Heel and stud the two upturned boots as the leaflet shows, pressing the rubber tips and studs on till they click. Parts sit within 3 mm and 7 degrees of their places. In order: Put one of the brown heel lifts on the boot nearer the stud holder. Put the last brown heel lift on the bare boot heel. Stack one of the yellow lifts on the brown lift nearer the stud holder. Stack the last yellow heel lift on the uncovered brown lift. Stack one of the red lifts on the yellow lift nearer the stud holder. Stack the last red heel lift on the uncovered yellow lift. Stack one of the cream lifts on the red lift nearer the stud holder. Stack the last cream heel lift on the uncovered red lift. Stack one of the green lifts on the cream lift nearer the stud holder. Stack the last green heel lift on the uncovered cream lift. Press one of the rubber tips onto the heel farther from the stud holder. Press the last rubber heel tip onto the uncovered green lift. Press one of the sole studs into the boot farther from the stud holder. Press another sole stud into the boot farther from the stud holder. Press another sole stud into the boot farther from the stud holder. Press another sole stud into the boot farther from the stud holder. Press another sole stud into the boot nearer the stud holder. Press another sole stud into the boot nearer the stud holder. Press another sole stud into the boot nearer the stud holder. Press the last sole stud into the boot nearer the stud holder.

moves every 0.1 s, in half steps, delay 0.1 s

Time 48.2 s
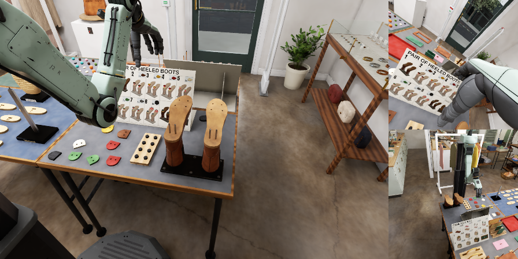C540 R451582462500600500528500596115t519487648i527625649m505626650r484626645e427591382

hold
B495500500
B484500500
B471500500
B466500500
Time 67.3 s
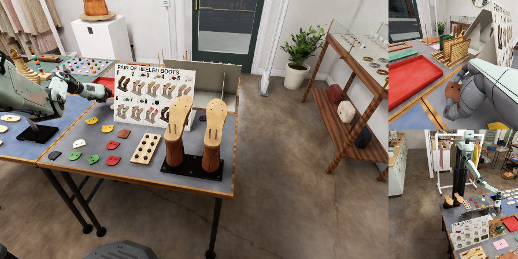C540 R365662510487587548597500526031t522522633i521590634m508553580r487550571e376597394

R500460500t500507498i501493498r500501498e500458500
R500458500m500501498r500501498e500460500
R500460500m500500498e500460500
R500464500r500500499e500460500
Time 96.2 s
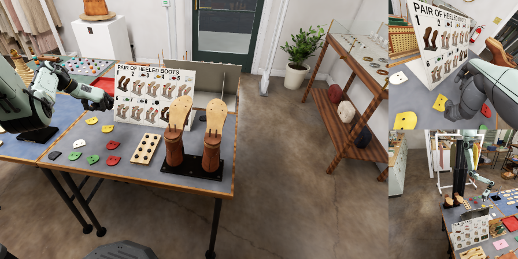C540 R388645457498598517599500512037t520518637i520595639m508553590r487548580e392578360

hold
hold
R500504500
R500516500e500516502
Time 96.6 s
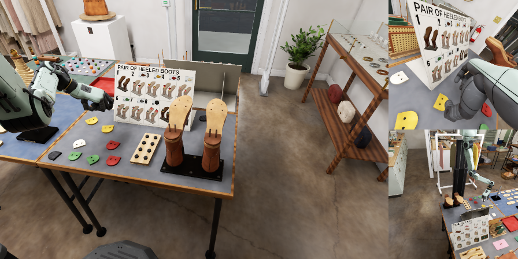C540 R388645457498598518599500513037t520518637i520595639m508553590r487548580e392578360

R500532500e500534502
R500546500e500542502
R500552500e498540502
R500544500e500538502
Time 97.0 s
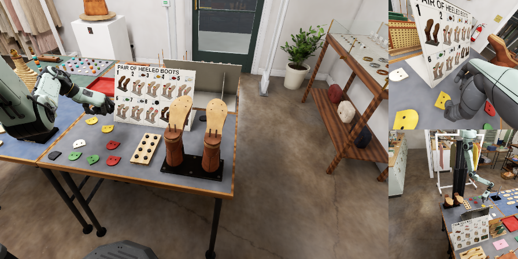C540 R388652457497598517599500513037t520518637i520595639m508553590r487548580e392583360

R500538500e500538500
R500536500e500540500
R500536500e500542500
R500528500e500542498
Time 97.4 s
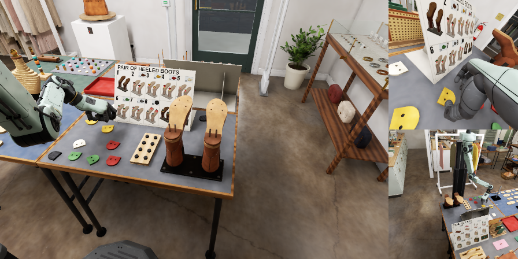C540 R388661457497598518599500513037t520518637i520595639m508553590r487548580e391592360

R500514500e500526498
hold
hold
hold
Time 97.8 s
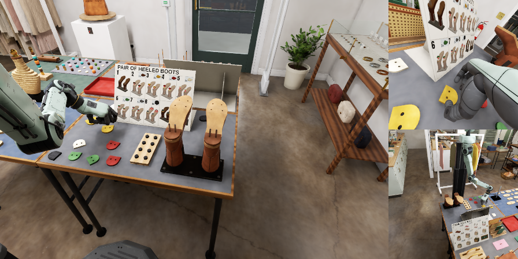C540 R388665457497598518599500513037t520518637i520595639m508553590r487548580e392598360

hold
R502520500500502500500
R504540501
R502542502
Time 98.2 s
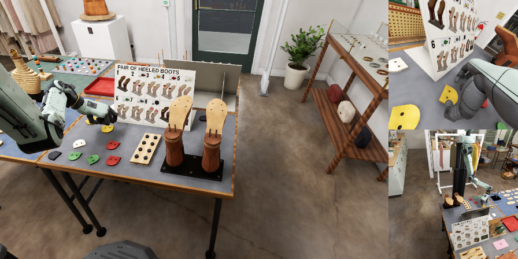C540 R388667457498598518599500512037t520518637i520595639m508553590r487548580e391597361

R500532502
R500524500
R500520498
R500512500
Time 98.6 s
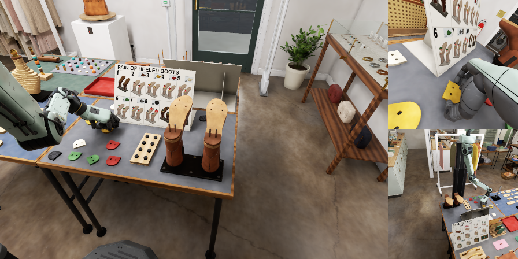C540 R388674457498598517599500512037t520518637i520595639m508553590r487548580e391597363

R502510498
Rt501503494i501497494
Rt502505492i502495492
hold
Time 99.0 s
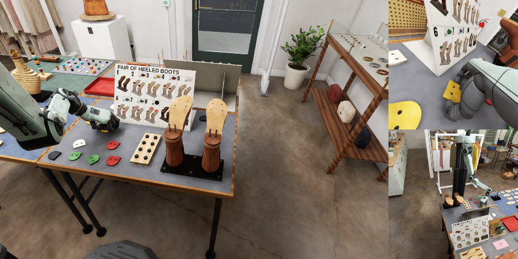C540 R388675457497598518599501512036t520519636i521594637m508553590r487548580e391597363

Rt500501502i500498502
Rt499502504i500496503m500500497r500501498
Rm500499496r500500497
Rt499503499i500495498r500500496
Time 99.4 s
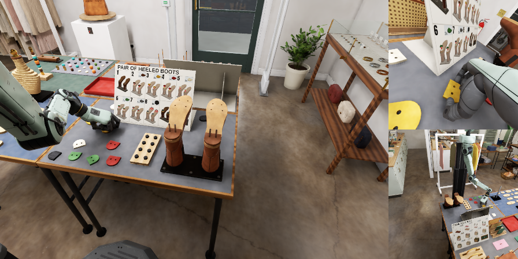C540 R388675457497598518599500512032t522521633i521592635m508553589r487548579e391597363

Rm500500496r500500496
hold
Rt500503499r500501498
hold
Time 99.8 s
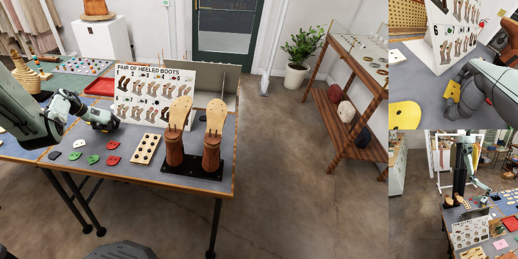C540 R388675458497598518599501512032t521521632i521591634m508552583r487549574e391597363

hold
R500500500
R500496500
R500492500
R500488500
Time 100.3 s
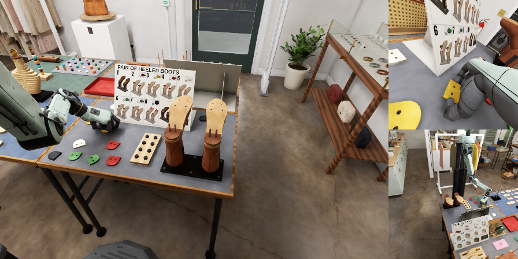C540 R388675457497598518599501512031t521521632i521591634m508552583r487549573e391597363

R500482500t500505500i501495499m500500498r500500499
R506470497
R513454490t500506499i501494498m500500497r500501497
R529444478t501507498m500501497
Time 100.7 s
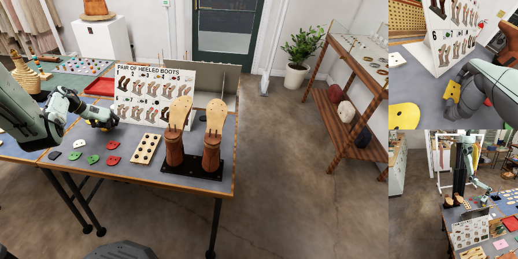C540 R389671457498598518599500512031t521521632i521590634m508552582r487549573e391597361

R552442463498502498500t501508498i501494498m500501497r500501497
R566444453496502499500i501493499m500501497r500501498
R572448448492502499500
R572448448488502498500
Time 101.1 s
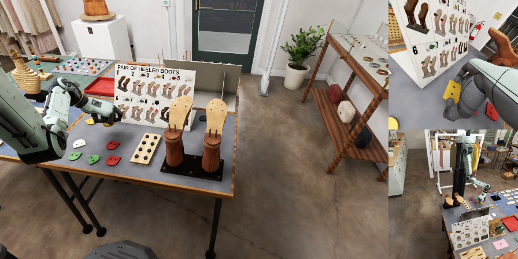C540 R399658450498599516599500511031t521521632i522590633m508553578r487551569e397601351

R570446450484502498500m500500499r500500499
R570444450484502498500
R570444452485502496500
R572446450488502498500
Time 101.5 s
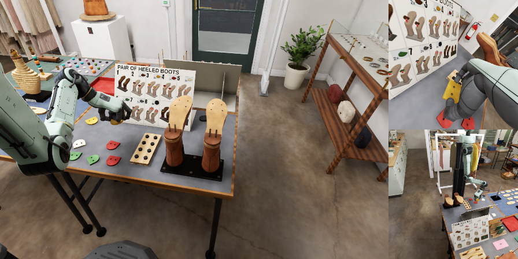C540 R414646438498600507600501510031t521521632i522590633m508554576r487551568e402603344

R574448448492502499500
R576450448496502499500
R576450446
R572446446502504498500
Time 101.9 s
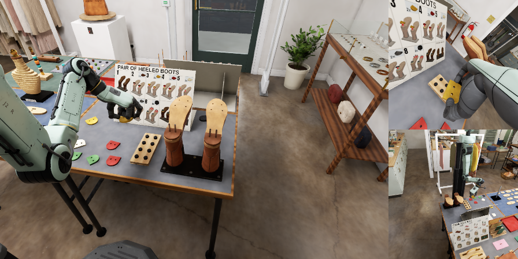C540 R430634427499600501600501509031t521521632i522590633m508554576r487551568e405604338

R566440449506506497500
R562434447510506499500
R560430448514508498500
R564436449516512498500
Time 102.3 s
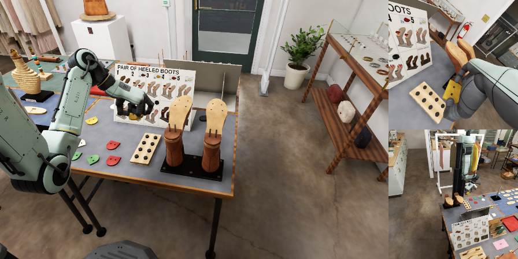C540 R445621415499600506600501506031t521521632i522590633m508554576r487551568e406605331

R570444450516516498500
R578458451516518498500
R587476454512520498500
R589496458508520497500
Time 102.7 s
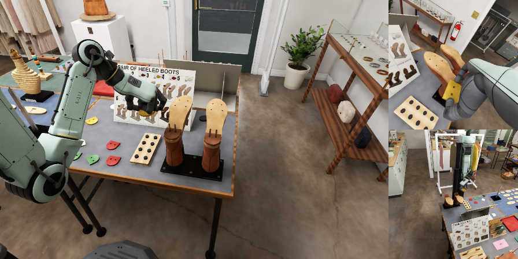C540 R461609405500598519600501495031t521521632i522590633m508554576r487551568e406605327

R584514467503518496500
R563528475502514498500
R539532487500510498500
R516526496
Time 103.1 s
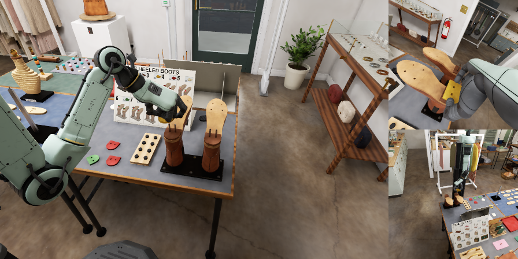C540 R478611397503597522599501483031t521521632i522590633m508554576r487551568e407605327

R504512499
hold
hold
hold
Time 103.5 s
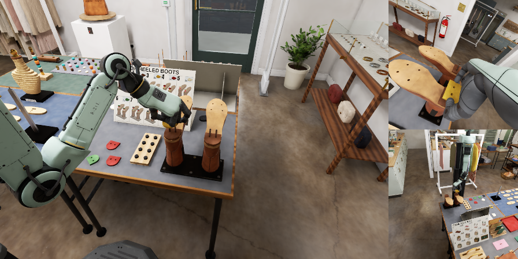C540 R480614397504597522598500481031t521521632i522590633m508554576r487551568e406605326

hold
hold
Rt501509497i500494498r500501499
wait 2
R500502500500500502500
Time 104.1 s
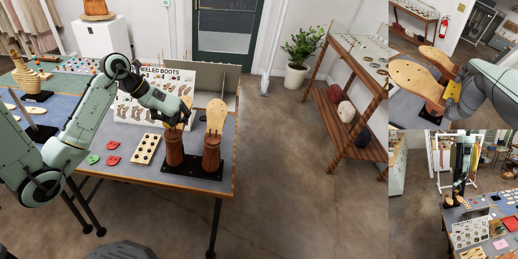C540 R480614397504597522598500481031t521522632i521590633m508554576r487552567e406605326

R502506502501502508500
R503508504502502512500
R504508503500502512500
R504508501499500508500
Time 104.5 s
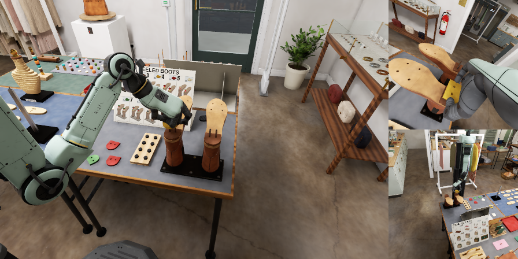C540 R480615397498597523598506480031t521522632i521591633m508554576r487552567e407605327

R504510499501500504500
R502510498
R500510498
R500510500
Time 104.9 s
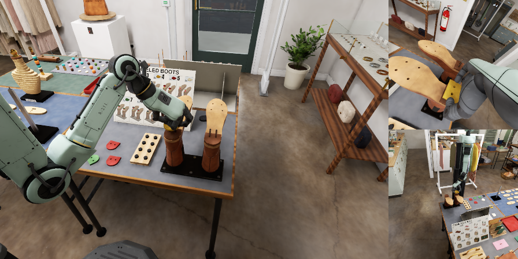C540 R481618397495597523597509480031t521522632i521591633m508554576r487552567e408605328

R500510500
R500510500
R500510500
R500510498
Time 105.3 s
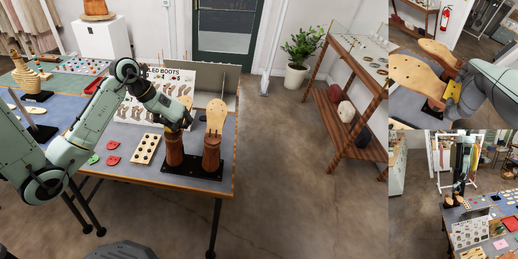C540 R481620397495597522597509480031t521522632i521591633m508554576r487552567e407605327

R500510498
R500510500
R500510500
R500510500
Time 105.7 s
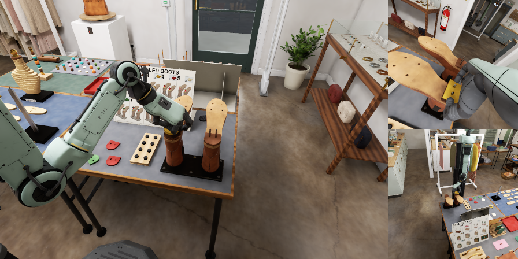C540 R481622397495597522597509480031t521522632i521590633m508554576r487552567e406605326

R500510500
R500510500
R500510500
R500510500
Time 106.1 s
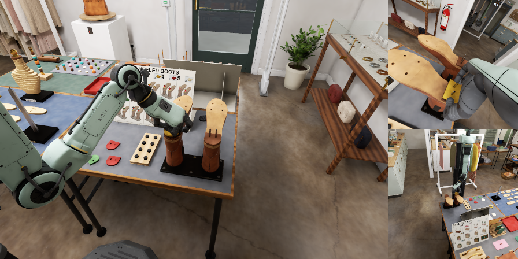C540 R481625397495597522597509480031t521522632i521590633m508554576r487552567e406605325

R500510500
R500508498
hold
hold
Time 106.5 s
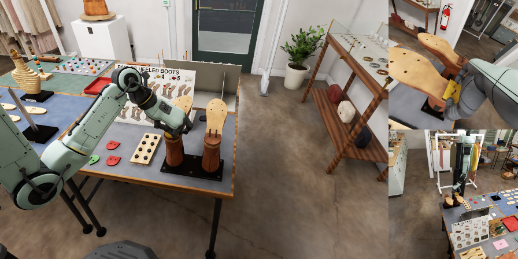C540 R481626397496597523597509480031t522522632i521590633m508554576r487552567e405605325

hold
R500500500t500506499i500495500
R500498500t500502500i500498500
R500494500t500500501i500500501
R500490500t500499501i500501501
R500480500t498500501i500501502
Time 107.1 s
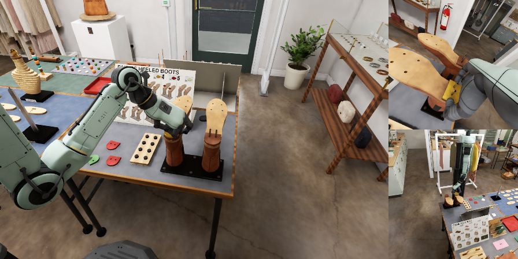C540 R481626397496597522597509480032t521521632i521591633m508554576r487552567e405605325

R500472500t499499502i499501503
R500470500t499498504i499503505m500499504r500498504
R498468500m500500507r500498506
R487460508500496500500m500500507r500499506
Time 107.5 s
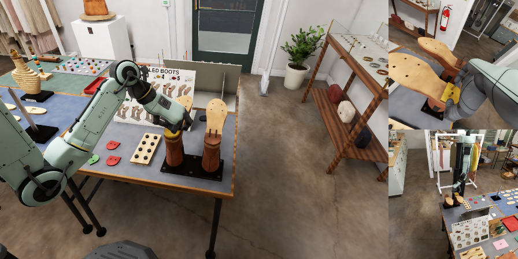C540 R481620397496597523597509480035t520520635i520593637m508553577r487552568e407605327

R472454516500490500500t500499501m500500507r500499507
R445460529498484500500m500499506r500499506
R423474544496478501500m500499505r500498505
R414492554494474499500
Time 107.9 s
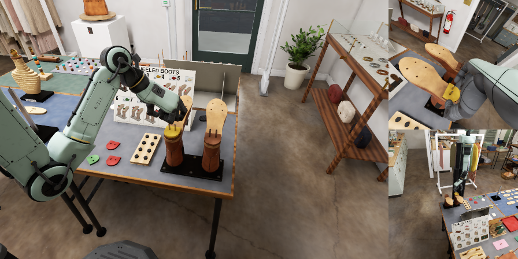C540 R474611400495597522599509486037t520518637i520595639m508553587r487549577e409605330

R413506556490474497500
R415522556487474496500
R417534555485476496500
R419542557485478494500
